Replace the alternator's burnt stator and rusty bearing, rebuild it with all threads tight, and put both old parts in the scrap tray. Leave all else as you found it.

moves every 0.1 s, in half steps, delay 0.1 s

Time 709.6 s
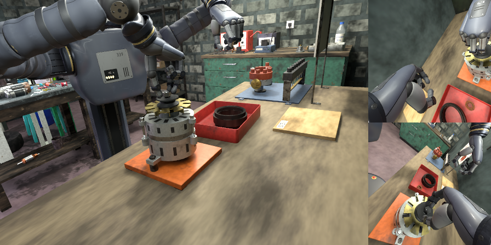C522 R485534394500600500556500583027t515526625i524568625m507568625r490540566l479539559e398503372 L528517428500600499460501592007t518468607i518437608m506457574r490460566l479461560e541478528

R501500502500446500500
R498500501498482501500
hold
hold
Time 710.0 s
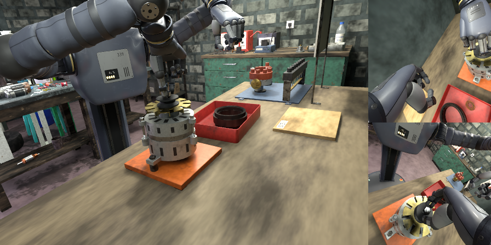C522 R485534394500600501514499599027t515526625i524568625m507568625r490540566l479539559e410505375 L528518428500600499460501592007t518468607i518437608m506457574r490460566l479461560e541477528

hold
R504500501498502501500t500502500i500498500m500499500
R504500501498510501500t500506500i500495500m500495500e491490499
R502500499497548499500i500495500
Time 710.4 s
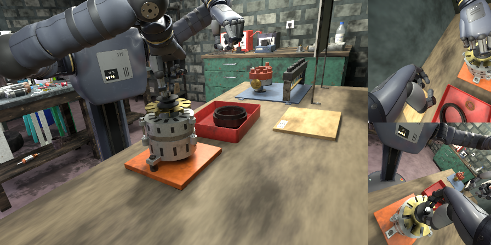C522 R485534394500600500515500599026t515526625i524567625m507567625r490540566l479539559e410504376 L528517428500600499460501592007t518468607i518437608m506457574r490460566l479461560e541478528

R499500498499586498500t500505500i500495500m500495500
R496500499501604497500t500500499i500495500m500495500e405482477
R496500501502608499500t501500500i500497500m500495500
R499498503501602497500i500500499m500495500e425454497
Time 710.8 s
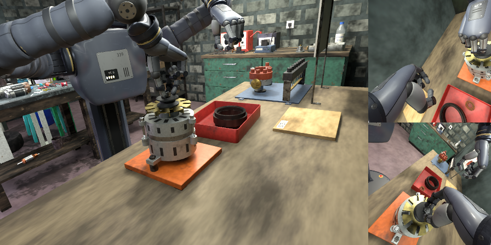C522 R485534393500600499563501577017t514530625i524562626m507561625r490540566l479539559e396502372 L528517428500600499460501592007t518468607i518437608m506457574r490460566l479461560e541478528

R500500500499596498500t501507499i499496499m500497499
R499500498499592498500t501514496i499493498m499495497r500500497l500500498e464438513
R500500500501588497500t502519494i498491497m499494496
R501498502501588497500r500500497l501500497
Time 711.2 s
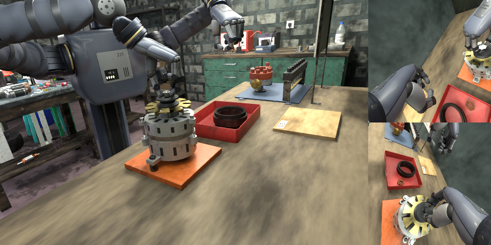C522 R485534393499600499599501515013t514531624i524560625m506558625r490540565l479539559e384491372 L528517428500600499460501592007t518468607i518437608m506457574r490460566l479461560e541478528

R501498504500588500500i498491497m500495498r500500497e523438528
R503498503500590500500t504517495r500500497l501501498
R503498501500596500500r500500497l500500498
R503498501500604500500e578446544
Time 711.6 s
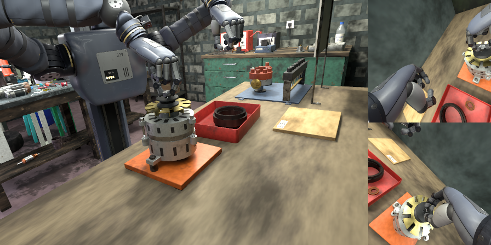C522 R485534393500600500587500451011t513532624i524559625m506557624r490540561l479539556e388478378 L528517428500600500460501592007t518468607i518437608m506457574r490460566l479461560e541478528

R503498501498608501500t505517495r500501497l500500498
R503498501498610501500
R504500501498610501500e596480553
R504500501500608500500t505516495m500495498r499501499l500500499e589482559
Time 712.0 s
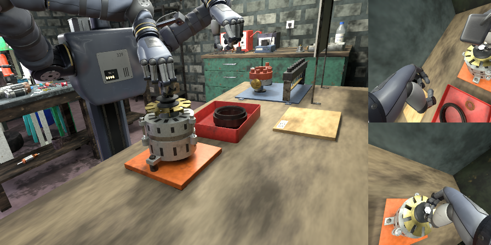C522 R485534393500600500526500403011t513532624i524559625m506558625r491541558l479540553e405469387 L528517428500600499460501592007t518468607i518437608m506457574r490460566l479461560e541478528

R503498501500578500500t502507498i499496499m500498499
Rt501500500i500501500m500501500r500500501l500500501
R502500499501508502500t500498500i500502500m500501500r501499501l500500501
Rt501497500i500503500m500502500
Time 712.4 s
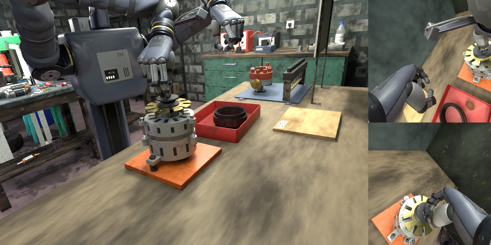C522 R485534394501600499472499404013t512532624i524560626m506559625r490541557l479540553e417467395 L528517428500600499460501592007t518468607i518437608m506457574r490460566l479461560e541478528

R503500501t501497500i500504500m500504500
Rt502495500i500506500m500508500r500500502l500500502
Rt503496500m500508500r499500504
Rt502498500m500504500r499499504
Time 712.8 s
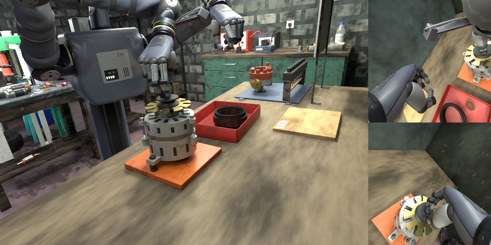C522 R486534394500600499471499404022t513527624i524565625m506564625r491540559l478540554e418467396 L528517428500600499460501592007t518468607i518437608m506457574r490460566l479461560e541478528

Rt501500500l500500502
R498500501500498500500r500500502
R500500500500466500500r500500502e475492490
R500500500500424500500r500500502l501500502
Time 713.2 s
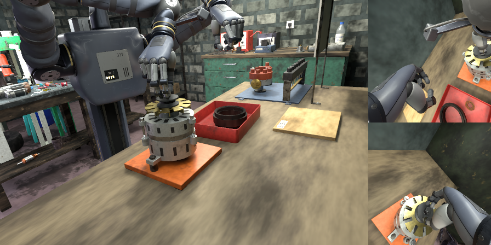C522 R485534394500600500471500404028t514525624i524567625m506568625r490540563l478540556e418467396 L528517428500600499460501592007t518468607i518437608m506457574r490460566l479461560e541478528

R497498499500398500500r500500502
R496498499500392500500l500500502e410514450
R498500501500392500500l500500501
R501500502500392500500e412542451
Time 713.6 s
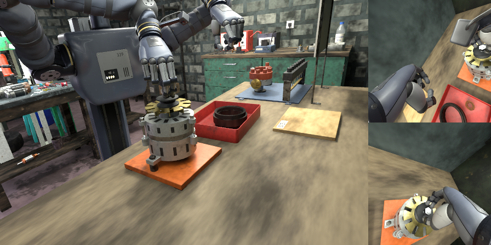C522 R485534393500600499538500407028t514525624i524567625m506568625r490540565l479540559e403468387 L528517428500600499460501592007t518468607i518437608m506457574r490460566l479461560e541478528

R500500500500396500500
R499500498502404499500
R499500498502410499500e459554470
R502500499502412499500
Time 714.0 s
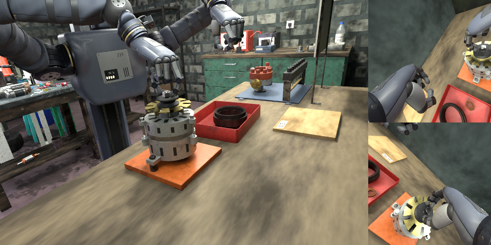C522 R485534394499600499592500461028t514525624i524567625m506568625r490540566l478540559e386479377 L528517428500600499460501592007t518468607i518437608m506457574r490460566l479461560e541478528

R502498499500414500500e498580471
R501500497500412500500
R499502498500410500500
R500502500500406500500
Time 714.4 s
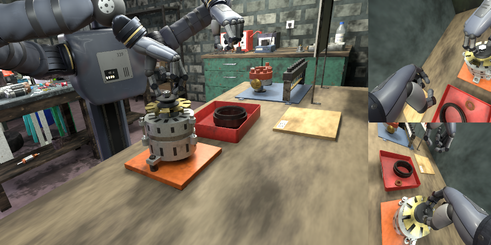C522 R485534394499600499597501525027t514525624i524567625m506568625r490540566l478540559e385494372 L528517428500600499460501592007t518468607i518437608m506457574r490460566l479461560e541478528

R501500502500398500500
R501500502500392500500
R502502499498390501500e598514524
R500502500498412501500
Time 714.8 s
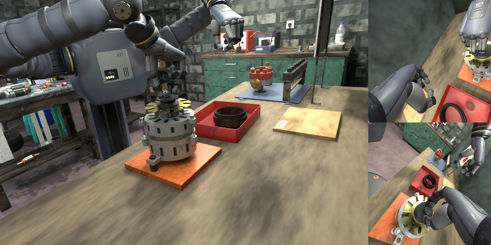C522 R485534394500600500553500585027t514525624i524567625m506568625r490540566l478540559e399504372 L528517428500600499460501592007t518468607i518437608m506457574r490460566l479461560e541478528

R501498502500454500500
hold
hold
Rt501505500i500495500m500496500
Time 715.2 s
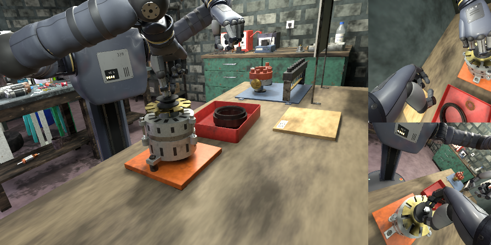C522 R486534394501600500515499599027t514525624i524567625m506568625r490540566l478540559e410504376 L528517428500600499460501592007t518468607i518437608m506457574r490460566l479461560e541478528

hold
Rt500505500i500495500m500496500
Rt500504500i500494500m500496500
Rt500504500i500495500m500496500
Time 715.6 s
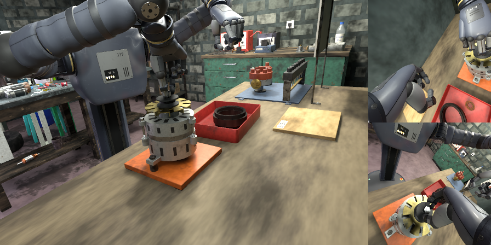C522 R486534394500600500515500599018t515530624i524563626m506564625r490540566l478540559e410504376 L528517428500600499460501592007t518468607i518437608m506457574r490460566l479461560e541478528

Rt500499500i500499500m500496500
Rm500495500
Rm500495500
Rm500495500
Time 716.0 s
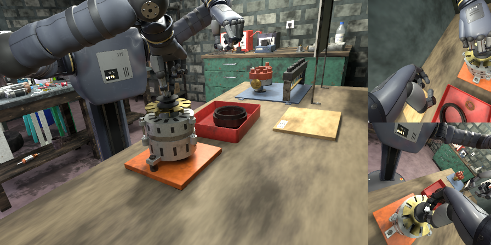C522 R486534394500600500515500599015t515530625i524561626m506559625r490540566l478540559e410504376 L528517428500600499460501592007t518468607i518437608m506457574r490460566l479461560e541478528

Rt501507499i499495499m500499499
Rt501512497i499493498m500497498r500500497l500500498
Rt501512497m500497497l501500497
R497500499500520500500t501512496i499493497m500495497r500500497
R497500499498564501500t501511497r500500497l501501498e439494479
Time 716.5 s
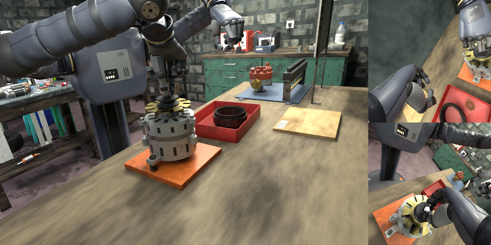C522 R486534394500600500515500599012t515532624i524560626m506557625r490540563l479540557e410504376 L528517428500600499460501592007t518468607i518437608m506457574r490460566l479461560e541478528

R497500499500596500500t502512497i498492498r500500497l500500498
R497500499499608498500t502514496i498492498m499494498r500500497l500500498e406478481
R498500501501606497500t503515495i498491497m499493497r500501497l500500498
R499500503501598497500t503516495i498490496l500501498e432448501
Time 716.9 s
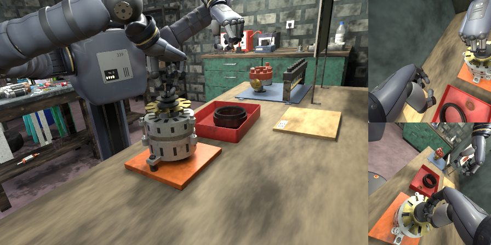C522 R485534393499600499570501572011t514532624i524560626m506557625r490540560l479540554e394501371 L528517428500600499460501592007t518468607i518437608m506457574r490460566l479461560e541478528

R501500502502592499500r500501498l500501498
R501500502500590500500l500501498e474434516
R501498502499588498500
R501498504499588498500r499501499l500501499
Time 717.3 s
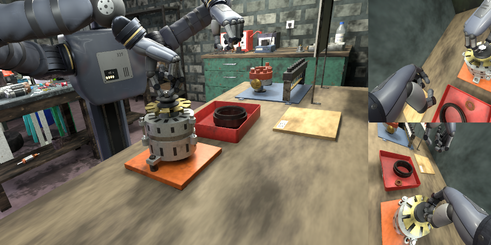C522 R485534393499600500600501508011t514532624i523559625m506556624r490541557l478541552e384490373 L528517428500600500460501592007t518468607i518437608m506457574r490460566l479461560e541478528

R501500504500590500500e529438528
R501500502500592500500
R503500503498598501500t504517495m500494498r500502499
R503500503498606501500e585448546
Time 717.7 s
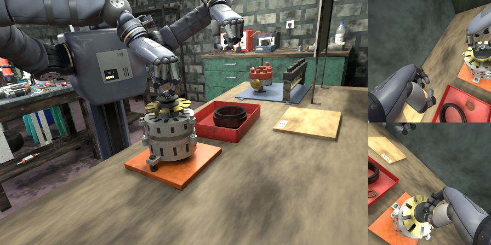C522 R485534393500600501583500445011t513532624i523559625m506557624r490542557l478542551e389477378 L528517428500600500460501592007t518468607i518437608m506457574r490460566l479461560e541478528

R503500501498610501500
R504500501498610501500e594470555
R504500501498610501500
R503498501498600501500t504512496i499494498m500496498e581488554
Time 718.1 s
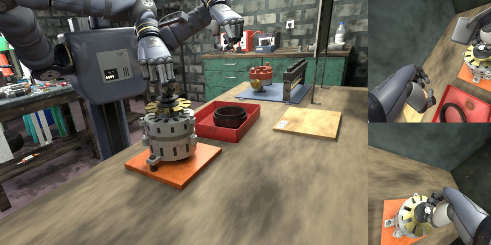C522 R485534393500600500518500402011t513532624i523559625m506557625r490543556l478542551e407469388 L528517428500600500460501592007t518468607i518437608m506457574r490460566l479461560e541477528

R504500501498560501500t501504499i500498499m500499499
Rt500499500i500501500m500501500
Rt501498500i500502500m500502500
Rt501497500i500503500m500503500
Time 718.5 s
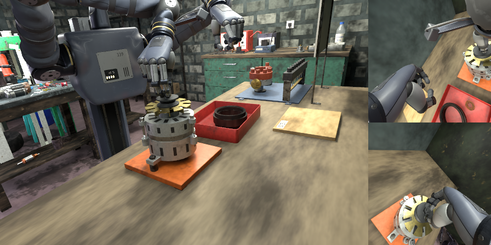C522 R485534394500600499471499404013t512531624i524560625m506558625r490543556l478542551e418467395 L528517428500600499460501592007t518468607i518437608m506457574r490460566l479461560e541477528

R503500501t501496500i500505500m500505500
Rt502495500i500506500m500509500r500499502l500500503
Rt502497500m500509500r500498506l501498505
Rt502499500m500504500r500499504l501498506
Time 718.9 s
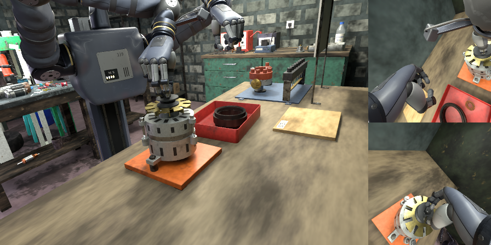C522 R486534394500600499471499404024t513526624i524565625m506564625r490543556l478542551e418467396 L528517428500600499460501592007t518468607i518437608m506457574r490460566l479461560e541478528

Rt501501500r500499506l500499503
R500500500500490500500r500499505l500500502
R500500500500452500500m500499500r500498503l500500502
R499500498503412501500r500500502e430496464
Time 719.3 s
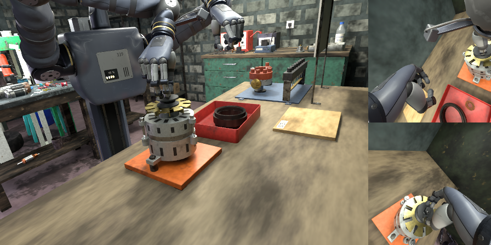C522 R486534394500600499474499403028t515526624i524567625m506569625r490541564l478540557e417467395 L528517428500600499460501592007t518468607i518437608m506457574r490460566l479461560e541478528

R497498499501394502500r500500501
R496498501500392500500l501499501
R498500501502392499500e406536447
R500500500500392500500
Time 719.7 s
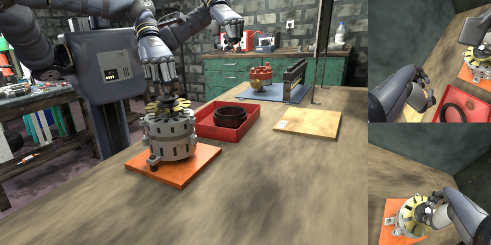C522 R485534394499600500545500411027t515526624i524567625m506568625r490540566l478540559e401469386 L528517428500600499460501592007t518468607i518437608m506457574r490460566l479461560e541478528

R500500500499398498500
R500500500502406499500e445552467
R501500497502412499500
R502500499500414500500e483568472
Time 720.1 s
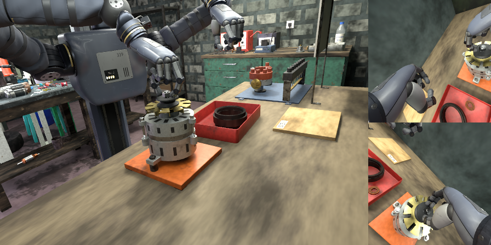C522 R485534394499600499594500467027t515526624i524567625m506568625r490540566l479539559e386480377 L528517428500600499460501592007t518468607i518437608m506457574r490460566l479461560e541478528

R502500499500412500500e504588471
R499500498500410500500
R499502498500410500500
R500502500500404500500
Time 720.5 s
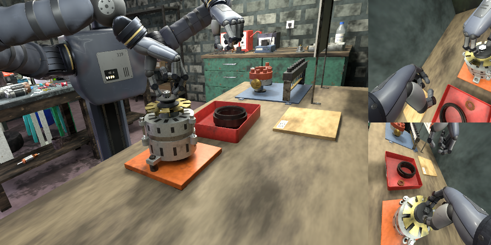C522 R485534393500600499595501532027t515526624i524567625m506568625r490540566l479539559e386496371 L528517428500600499460501592007t518468607i518437608m506457574r490460566l479461560e541478528

R501502502500396500500
R503500501500392500500e593522517
R502500499498394501500
R500500500498426501500
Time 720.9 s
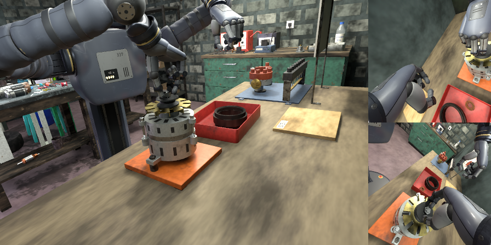C522 R485534393500600500547500589027t515526624i524567625m506568625r490540566l479539559e401504373 L528517428500600499460501592007t518468607i518437608m506457574r490460566l479461560e541477528

R499500503498470501500
hold
hold
hold
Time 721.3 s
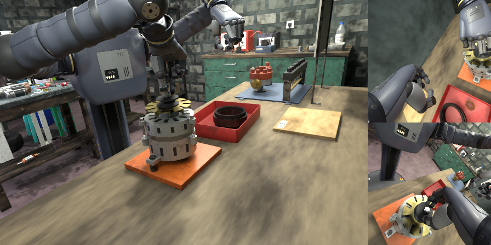C522 R485534394500600500515500599027t515526624i524567625m506568625r490540566l479539559e410505376 L528517428500600499460501592007t518468607i518437608m506457574r490460566l479461560e541477528

R502500499
Rt500505500i500496500m500495500
hold
Rt500505500i500495500m500495500
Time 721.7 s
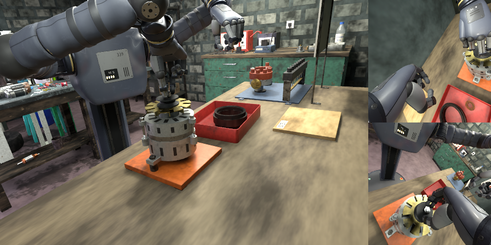C522 R486534394500600499515501599025t515527624i524566625m506567625r490540566l479539559e410505376 L528517428500600499460501592007t518468607i518437608m506457574r490460566l479461560e541477528

Rt500504500i500495500m500495500
Rt500504500i500495500m500495500
Rt500499500i500499500m500495500
Ri500501500m500495500
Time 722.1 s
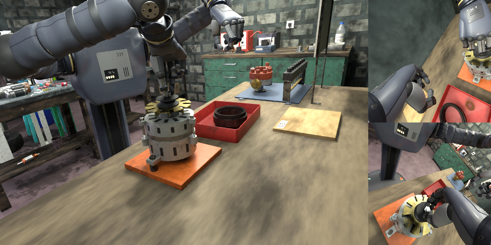C522 R485534394500600499516501599014t515531625i524561626m506560625r490540566l479539559e410504376 L528517428500600499460501592007t518468607i518437608m506457574r490460566l479461560e541477528

Rt501506498i499496499m500498499
Rt501513497i499493498m500496497r500500497l500500498
hold
R500500500500516500500t501513497i499493498m500495498r500500497l501500497e485494495
R500500500500558500500r500500497
